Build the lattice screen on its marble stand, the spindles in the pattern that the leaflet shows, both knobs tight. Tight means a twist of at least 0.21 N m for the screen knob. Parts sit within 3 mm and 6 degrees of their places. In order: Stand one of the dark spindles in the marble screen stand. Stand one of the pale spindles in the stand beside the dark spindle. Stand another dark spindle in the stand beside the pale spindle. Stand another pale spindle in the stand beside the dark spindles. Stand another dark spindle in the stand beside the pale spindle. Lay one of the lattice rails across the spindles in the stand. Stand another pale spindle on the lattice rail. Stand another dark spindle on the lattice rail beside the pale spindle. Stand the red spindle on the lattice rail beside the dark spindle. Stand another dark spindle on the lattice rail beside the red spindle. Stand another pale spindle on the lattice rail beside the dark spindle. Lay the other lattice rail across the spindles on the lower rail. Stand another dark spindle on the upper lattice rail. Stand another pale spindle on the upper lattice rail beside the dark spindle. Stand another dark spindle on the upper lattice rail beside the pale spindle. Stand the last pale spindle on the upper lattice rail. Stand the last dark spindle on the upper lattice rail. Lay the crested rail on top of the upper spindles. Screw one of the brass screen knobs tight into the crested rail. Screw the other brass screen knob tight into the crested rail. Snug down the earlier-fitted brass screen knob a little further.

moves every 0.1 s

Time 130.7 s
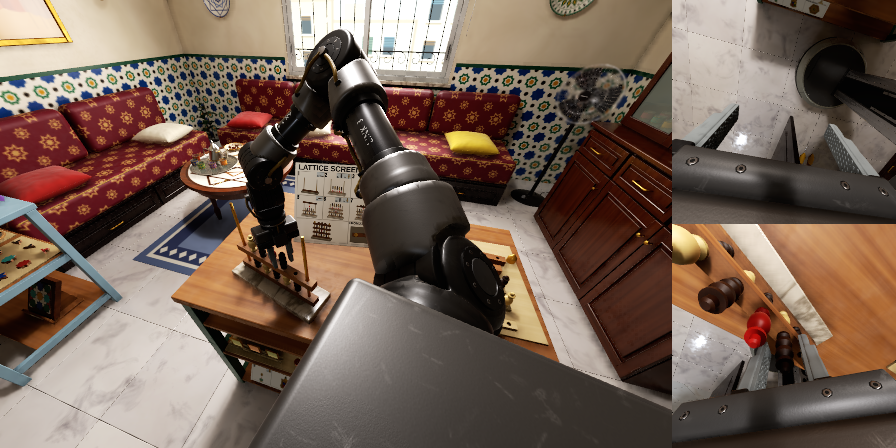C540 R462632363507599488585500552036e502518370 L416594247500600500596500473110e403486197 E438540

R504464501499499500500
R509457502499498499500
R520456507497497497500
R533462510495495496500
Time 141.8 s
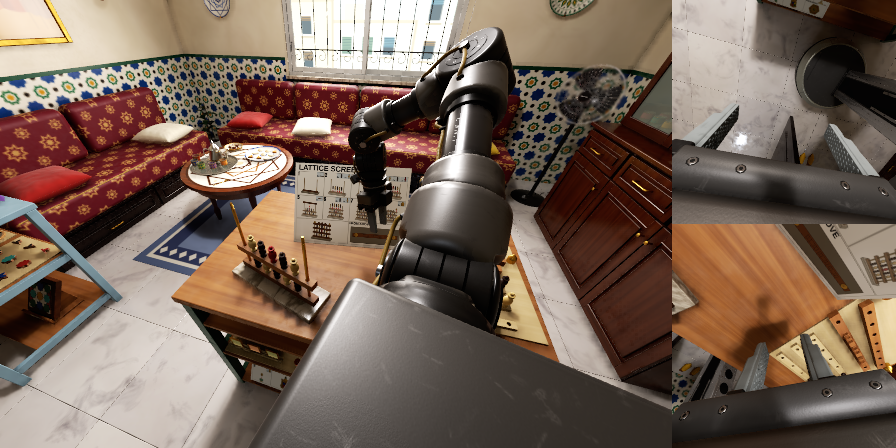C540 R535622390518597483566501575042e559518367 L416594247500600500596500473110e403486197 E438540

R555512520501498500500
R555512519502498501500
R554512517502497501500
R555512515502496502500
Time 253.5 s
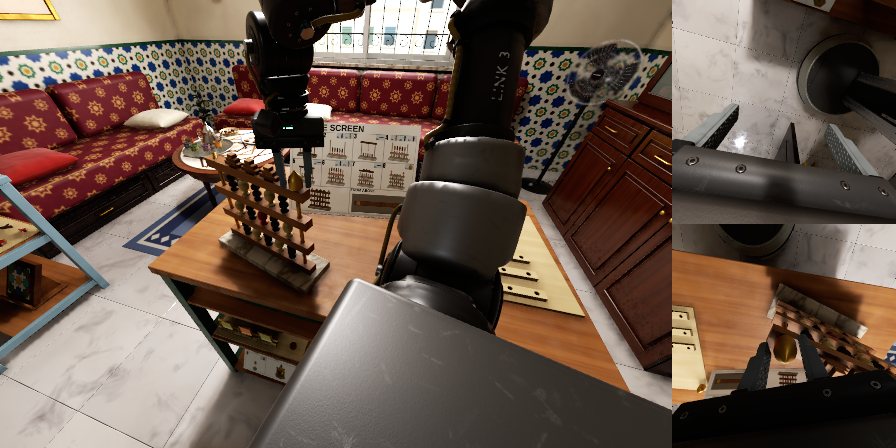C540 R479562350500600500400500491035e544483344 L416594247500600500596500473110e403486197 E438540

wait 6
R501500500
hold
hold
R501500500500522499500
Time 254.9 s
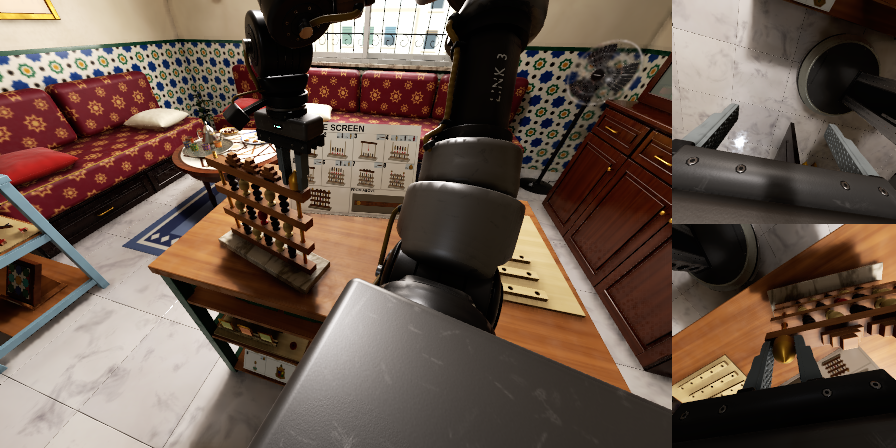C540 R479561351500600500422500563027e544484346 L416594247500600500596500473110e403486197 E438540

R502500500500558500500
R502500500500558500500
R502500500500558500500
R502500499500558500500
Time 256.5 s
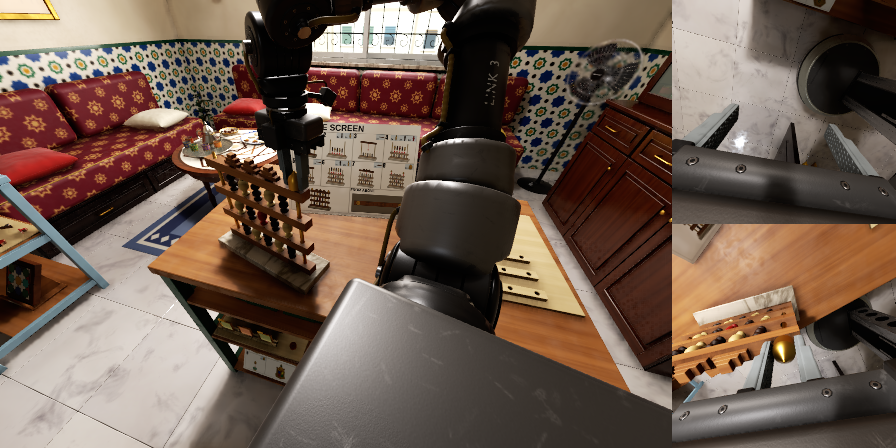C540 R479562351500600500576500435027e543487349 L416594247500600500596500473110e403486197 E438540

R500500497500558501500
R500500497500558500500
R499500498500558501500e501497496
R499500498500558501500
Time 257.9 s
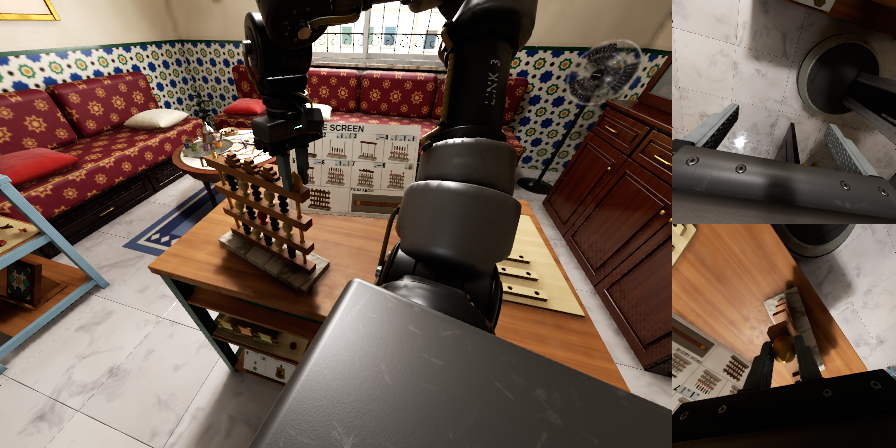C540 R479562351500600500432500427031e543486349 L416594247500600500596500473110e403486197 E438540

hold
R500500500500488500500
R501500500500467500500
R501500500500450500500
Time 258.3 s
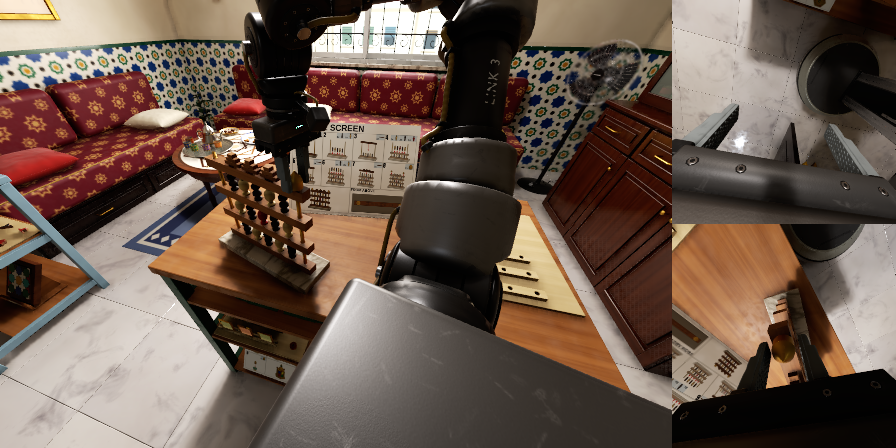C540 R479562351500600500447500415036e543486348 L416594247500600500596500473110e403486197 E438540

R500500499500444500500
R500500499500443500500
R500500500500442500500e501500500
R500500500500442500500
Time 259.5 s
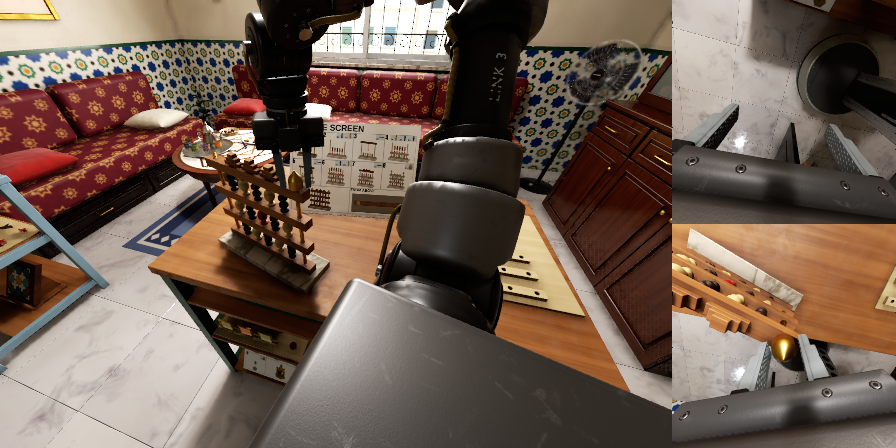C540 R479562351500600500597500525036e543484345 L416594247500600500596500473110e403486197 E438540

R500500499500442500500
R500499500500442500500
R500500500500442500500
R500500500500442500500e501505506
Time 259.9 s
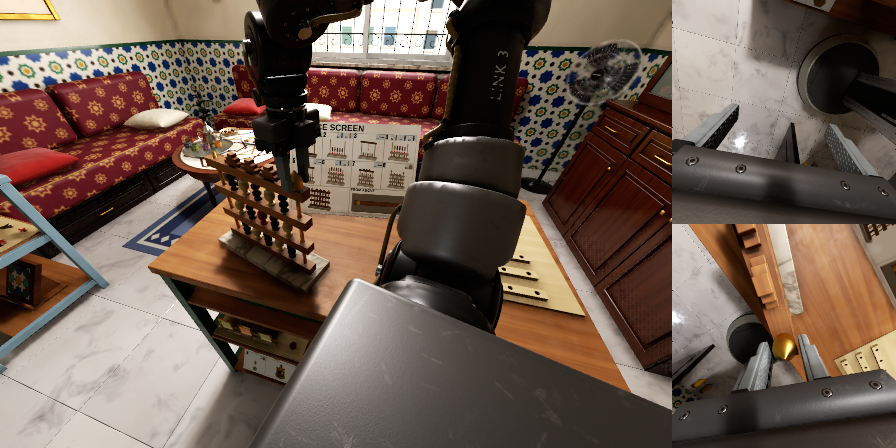C540 R479562351500600500550500586036e543483344 L416594247500600500596500473110e403486197 E438540

R500500500500442500500e501508510
R500500500500442500500
R500500500500441500500
R500500499500442500500
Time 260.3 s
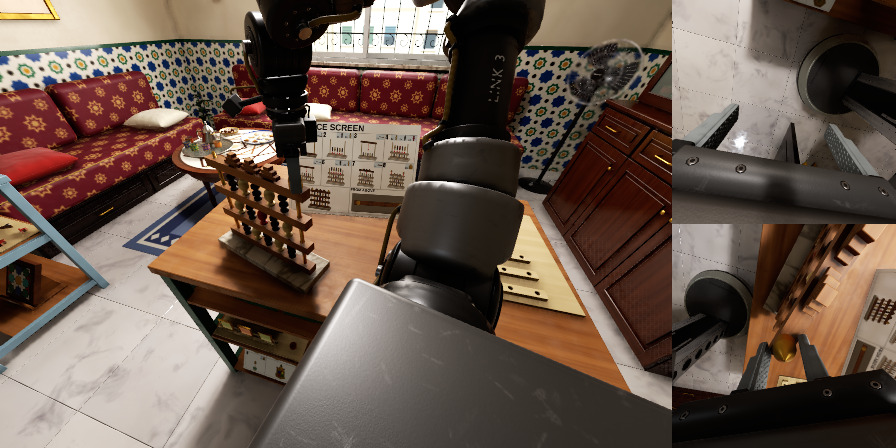C540 R479562351500600500473500596036e543484346 L416594247500600500596500473110e403486197 E438540

R500499499500442500500
R500499500500442500500
R500500501500442500500e500499500
R500500500500442500500
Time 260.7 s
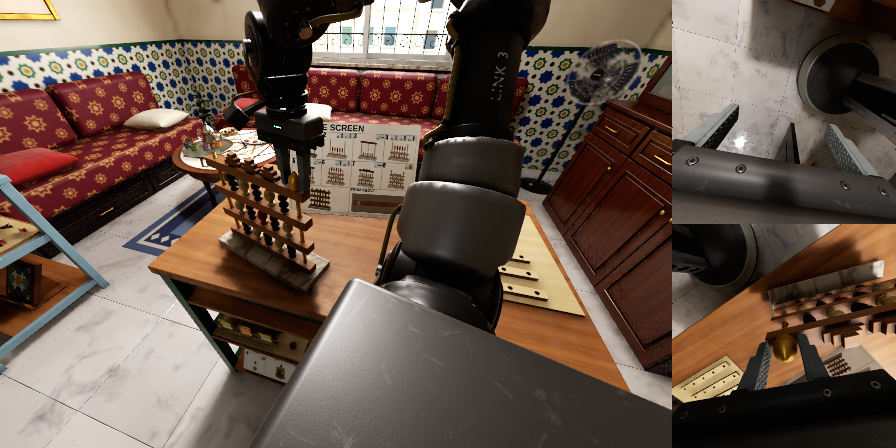C540 R479562351500600500412500548036e543483345 L416594247500600500596500473110e403486197 E438540

R500500500500442500500
R500500500500454500500
R500500499500475500500
hold
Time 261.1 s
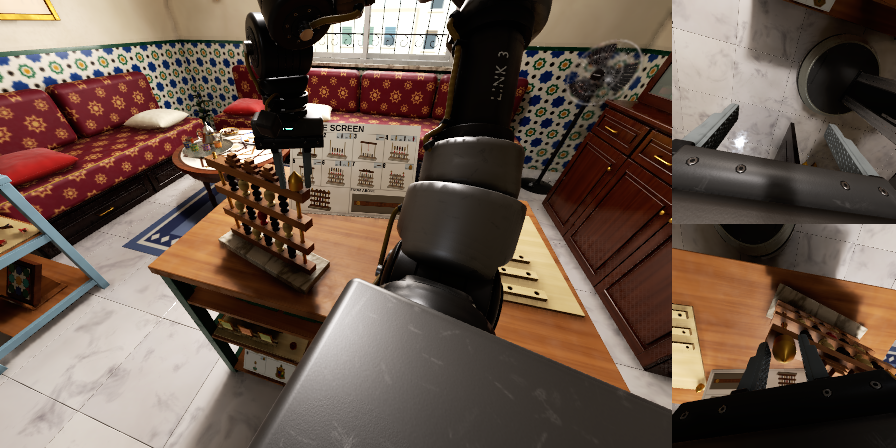C540 R479562351500600500401500489036e543483345 L416594247500600500596500473110e403486197 E438540

hold
R501500500500501500482
hold
R500500500
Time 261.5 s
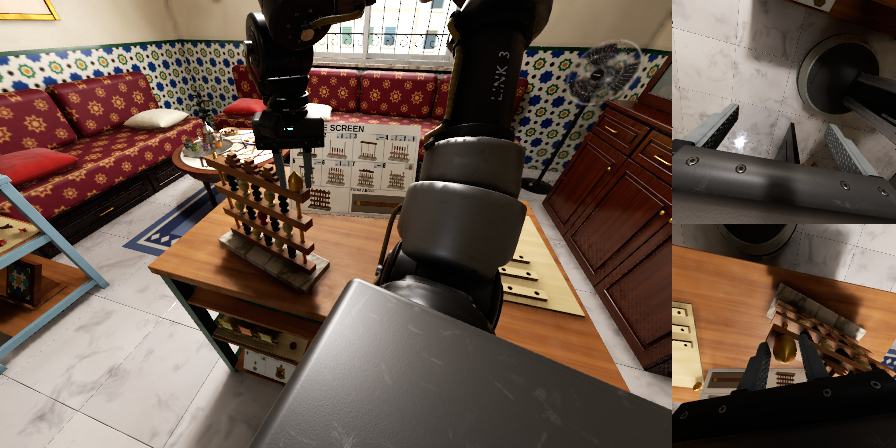C540 R479562351500600500401500488031e544483344 L416594247500600500596500473110e403486197 E438540

hold
hold
hold
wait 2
R501500500500522500500
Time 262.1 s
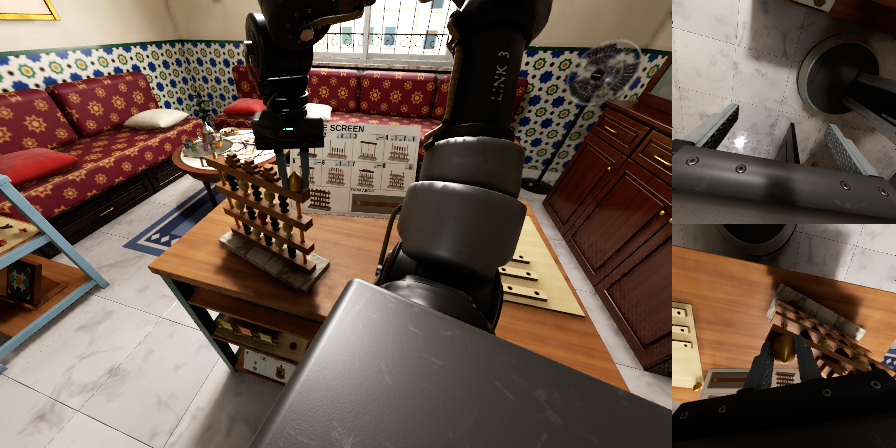C540 R479562351500600500401500490027e544483345 L416594247500600500596500473110e403486197 E438540

R501500500500544500500
R501500500500557500500
R501500500500558500500e499504504
R501500500500559500500
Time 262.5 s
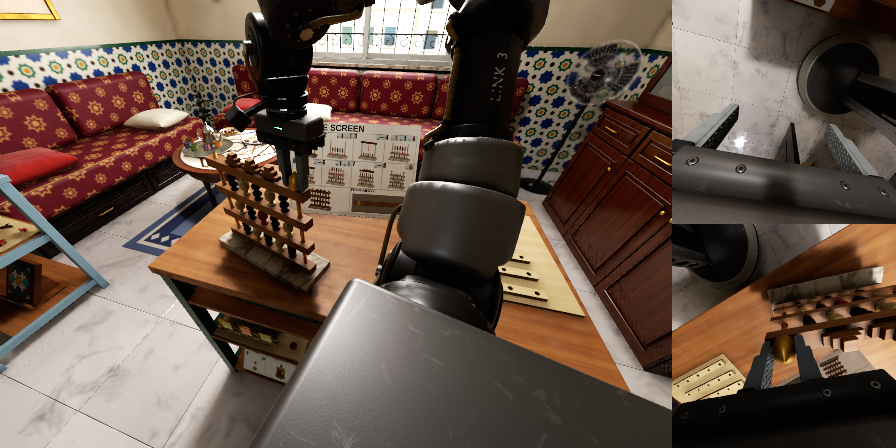C540 R479562351500600500421500561027e544483345 L416594247500600500596500473110e403486197 E438540

R501500500500559500500
R502500500500558500500
R502500500500559500500
R502500499500558500500
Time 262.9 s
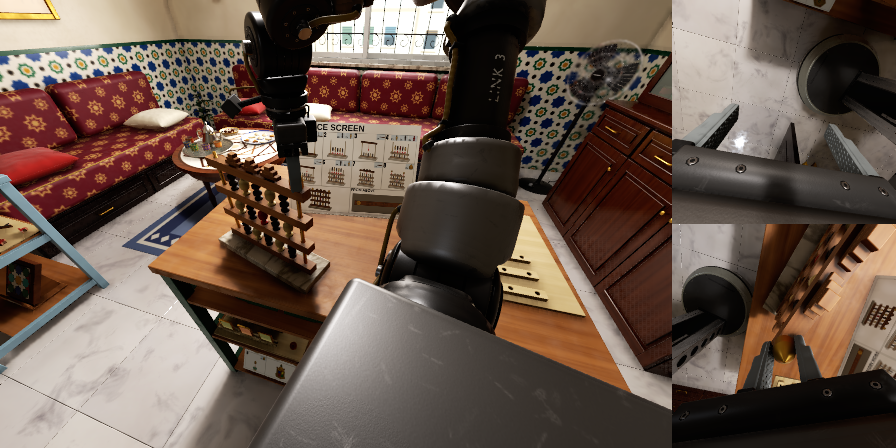C540 R479562351500600500488500599027e543484346 L416594247500600500596500473110e403486197 E438540

R502500499500559500500
R502500499500558500500e501504505
R502500498500559500500
R502500498500558500500
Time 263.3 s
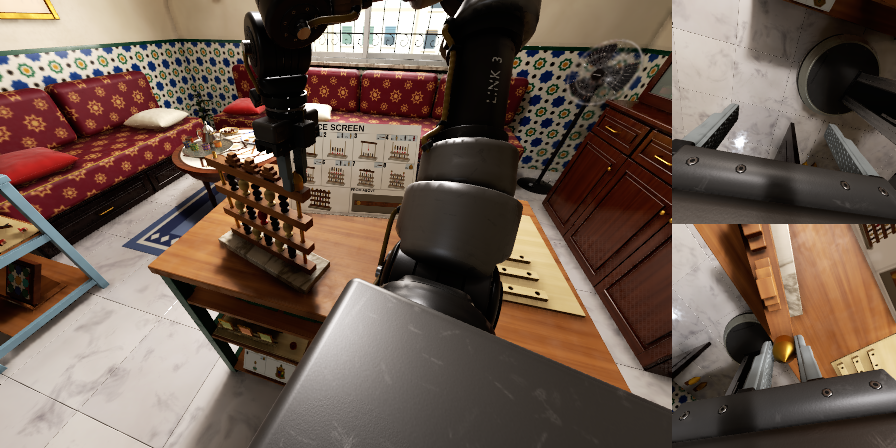C540 R479562351500600500563500578027e543485347 L416594247500600500596500473110e403486197 E438540

R502500498500558500500
R502500498500558500500
R502500497500559500500
R501500497500558501500
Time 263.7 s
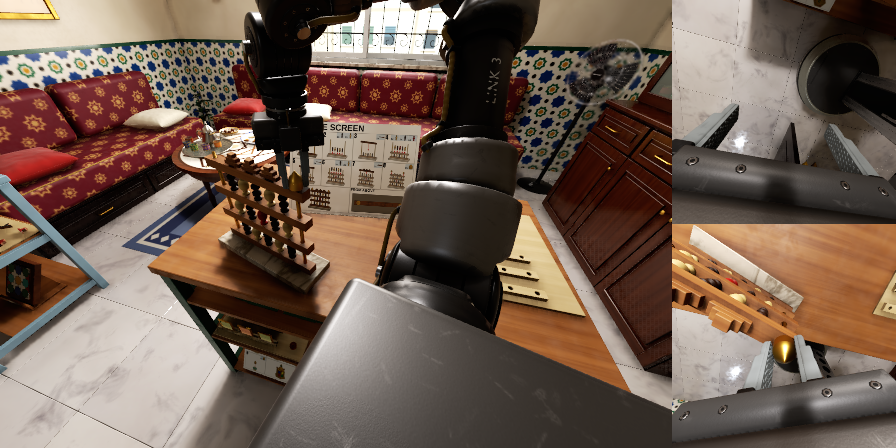C540 R479562351500600500600500510027e543485347 L416594247500600500596500473110e403486197 E438540

R501500497500559501500e501505505
R501500497500559501500
R501500497499558501500
R500500497499558501500
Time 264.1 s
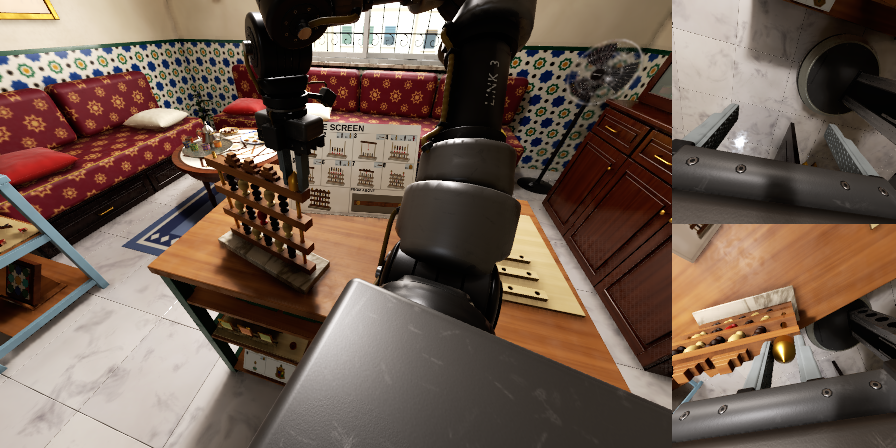C540 R479562351500600500582500443027e543486349 L416594247500600500596500473110e403486197 E438540

R500500497500558501500
R500500498500559500500
R499500498500559501500
R499500498500559501500e501497496
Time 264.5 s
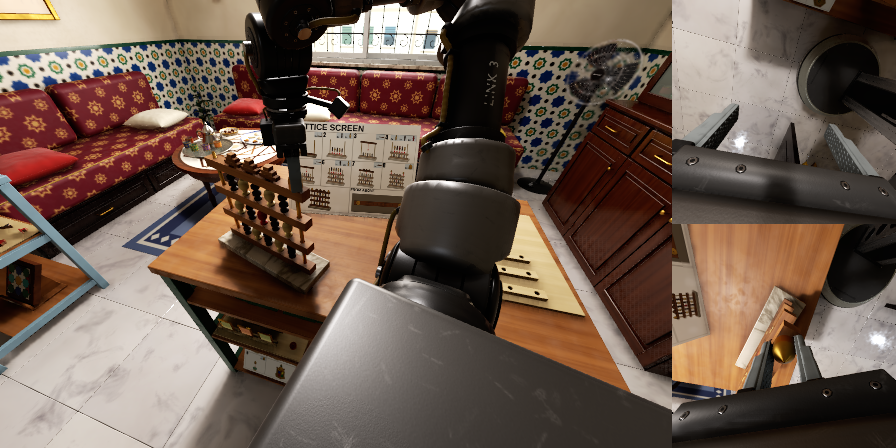C540 R479562351500600500507500400027e543487349 L416594247500600500596500473110e403486197 E438540

R499500498500558501500
R499500499500558501500
R499500499500554500500
R499500499500537500500
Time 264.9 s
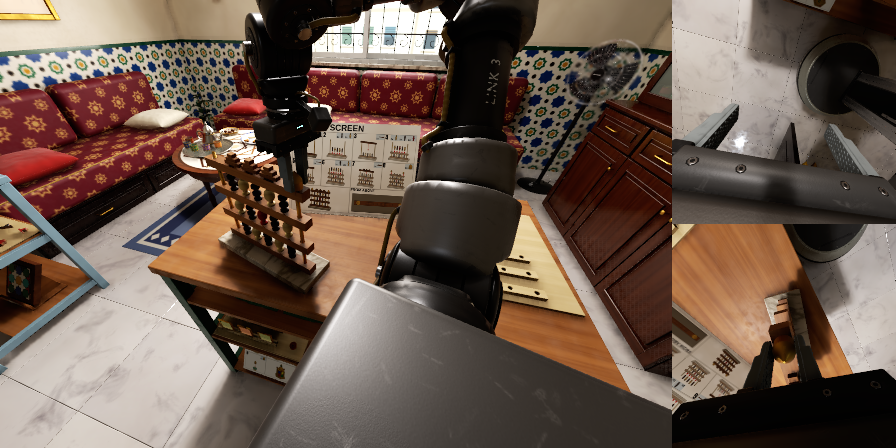C540 R479562351500600500442500418027e543486348 L416594247500600500596500473110e403486197 E438540

hold
hold
hold
R500500500500500500515
hold
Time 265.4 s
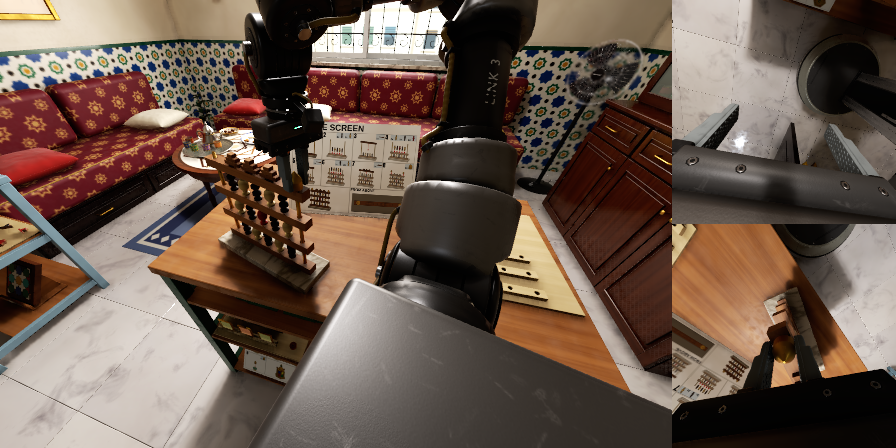C540 R479562351500600500432500427033e543486348 L416594247500600500596500473110e403486197 E438540

hold
hold
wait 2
R499497500 L500498500
R499490500e501491500 L500491500e500491500
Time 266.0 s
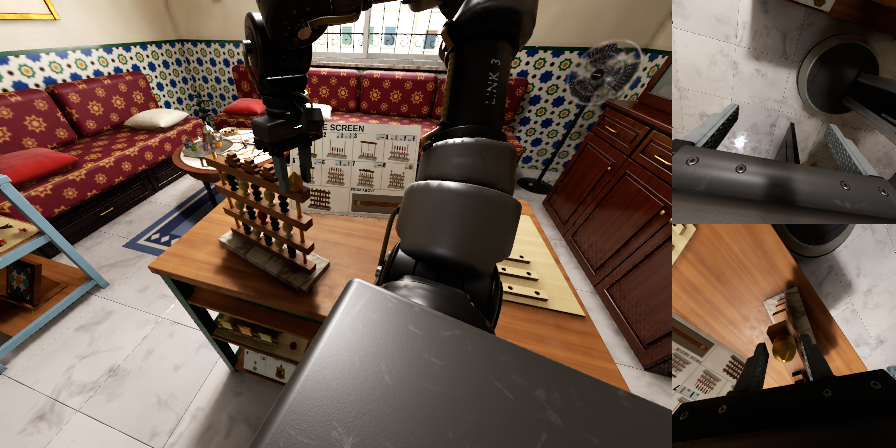C540 R479562351500600500432500427042e543486348 L416594247500600500596500473110e403486197 E438540

R500482499e501483501 L500482500e500482500
R501477499e501477501 L500476500e500476500
R501478499e501477501 L500478499e499477501
R500483500e500482501 L500483499e499482501
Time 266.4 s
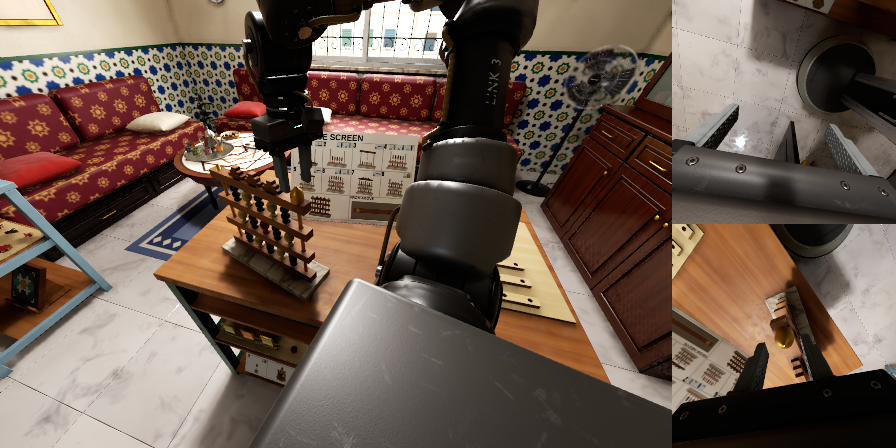C540 R479562351500600500432500427042e543487348 L416594247500600500596500473110e403487197 E438540

R499491500e500490501 L500491500e499490501
hold
hold
hold
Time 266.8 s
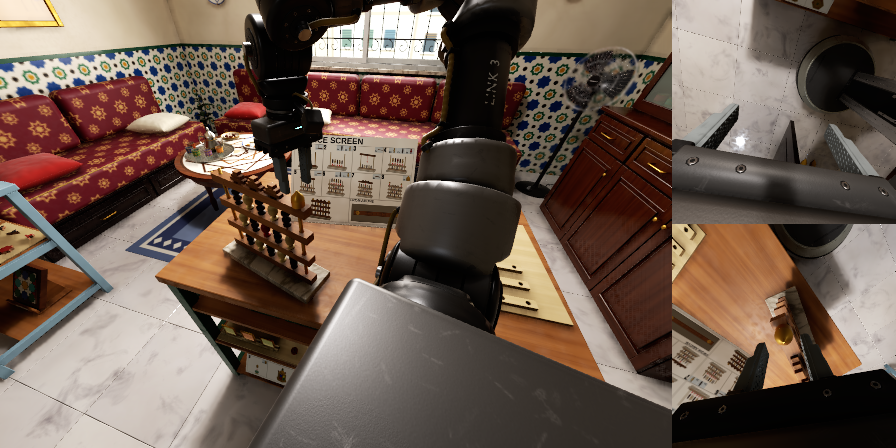C540 R479562351500600500432500427042e543486349 L416594247500600500596500473110e403486197 E438540

hold
R500492500
R500486500
R500488500
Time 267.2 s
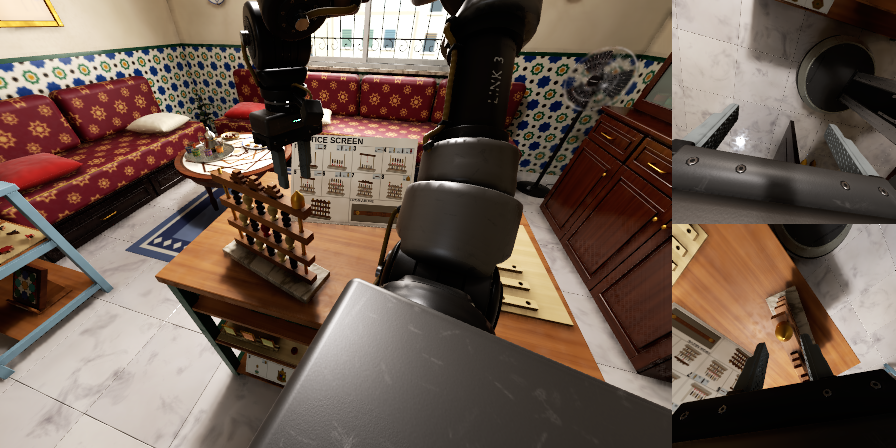C540 R479559351500600500432500427042e543485347 L416594247500600500596500473110e403486197 E438540

R500495499 L500500499
hold
hold
hold
hold
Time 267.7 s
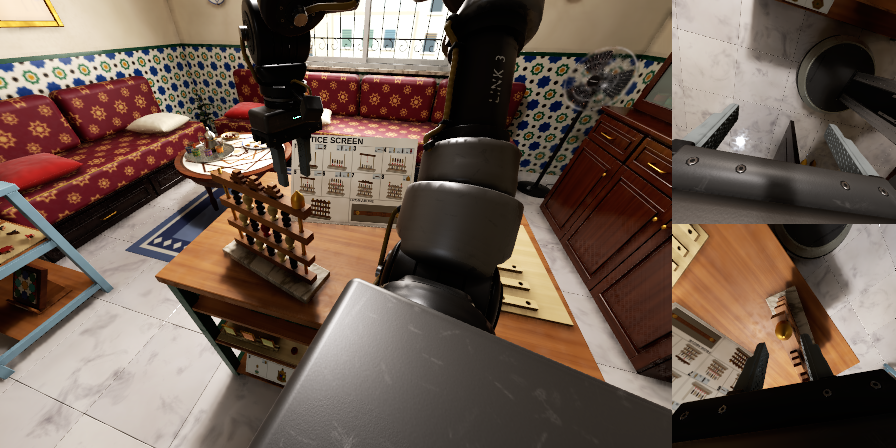C540 R479558351500600500432500427042e543484346 L416594247500600500596500473110e403486197 E438540

R501500500
R502500500 L500500499 B500500502
R503500501500501500500 L499500498 B500500506
R504500501 L499500497500499500500 B500500509
R504499500500501500500 L499500495500498500500 B500500511
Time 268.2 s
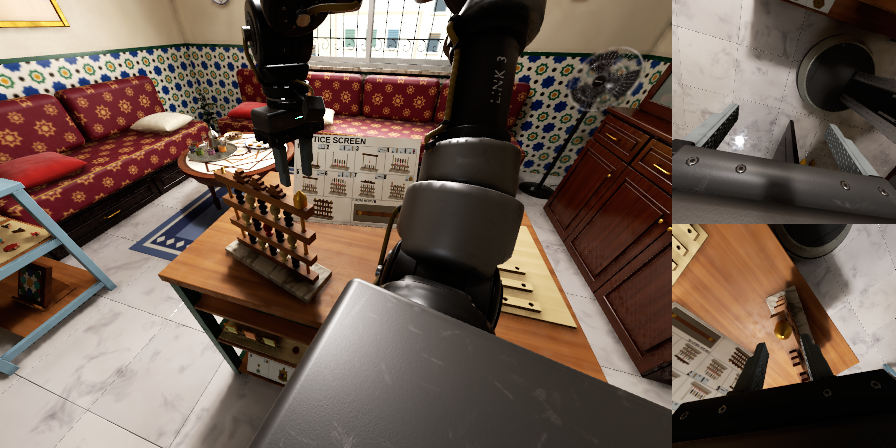C540 R480558351500600500431500428042e543485347 L416594246500600500596500473110e402486196 E438540

R506499500500501500500 L499500495 B500500514
R509500502500502500500 L499500495500499500500 B500500516
R512500502500503500500 L499500496500499500500 B500500518
R515500503500503500500 L499500497 B500500519
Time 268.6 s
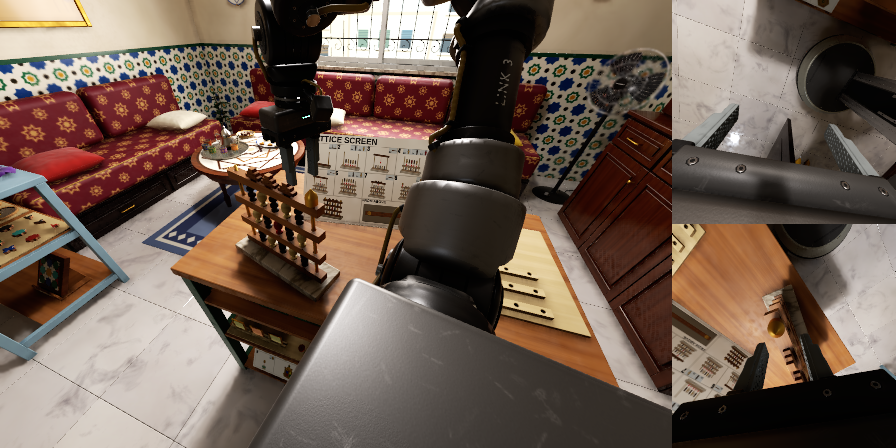C540 R483558352500600500429500429042e547486347 L415594245500600500597500475110e402486195 E438540

R517500503500504500500 L499499497500499500500 B500500521
R517500503500504500500 L499499497500499500500 B500500522
R519500503500504500500 L500500497500499500500 B500500523
R520499502500504500500 L500500498 B500500524
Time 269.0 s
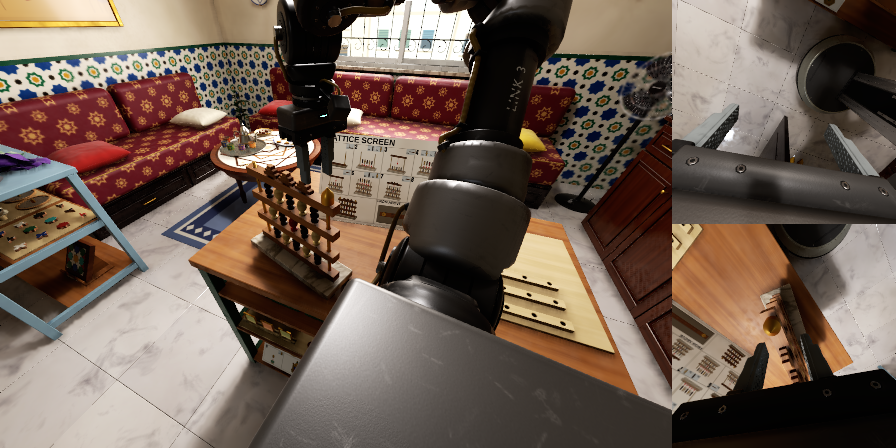C540 R490558353500600500426500433042e554488347 L415594243500600500597500476110e402486194 E438540

R521500502500505500500 L500500498 B500500523
R522500502501505500500e519503493 B500500523
R522500502501505499500e519500489 L500500500 B500500522
R522499502500504499500e519499487 B500500522
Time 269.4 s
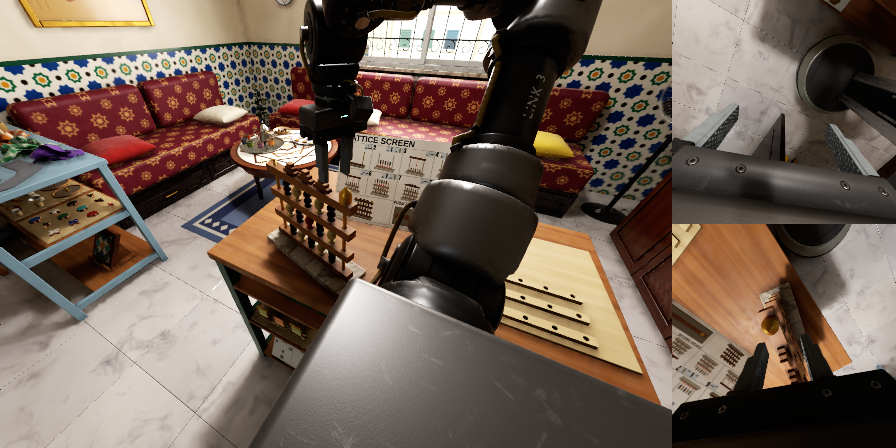C540 R499558353500600500421500438042e562490344 L415594243500600500597500476110e401486193 E438540

R521499501500504500500e518500488 L500500501 B500500520
R520500501500504500500e518501488 L500500502 B500500519
R520500500500505500500e516501489 L501500503 B500500517
R519500500500504500500e515502490 L501500503500501500500 B500500515
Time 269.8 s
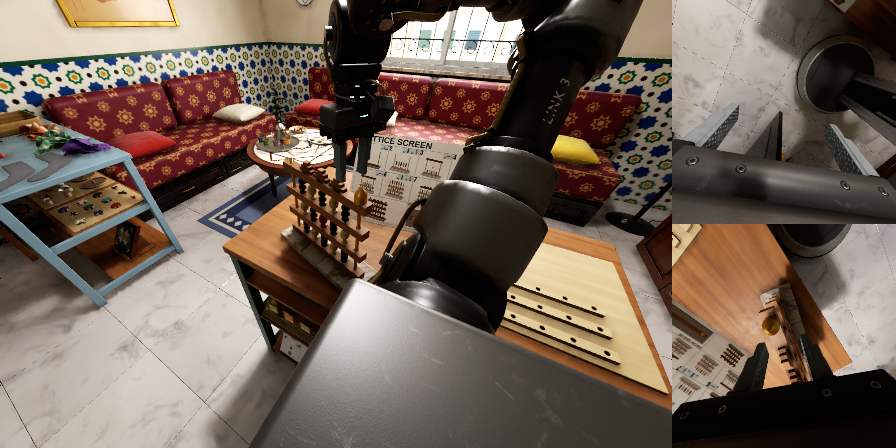C540 R506558354500600500418500442042e568491340 L415594244500600500597500476110e402486194 E438540

R516499500500504500500e513502491 L501500503 B500500511
R515500500500503500500e511502492 L501500503500501500500 B500500509
R512500500500503499500 L501500504500501500500 B500500507
R510500500 L501500504500502500500
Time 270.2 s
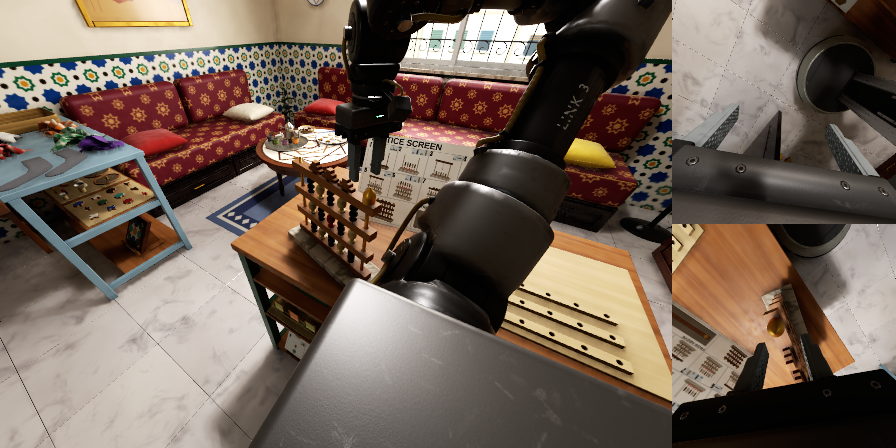C540 R513558354500600500415500447042e574492337 L415594245500600500597500475110e402486195 E438540

R508500499500501500500 L501500504
R506500499500501500500 L501500504500501500500
R505500500 L501499503
R503500500500501500500 L501500502500501500500
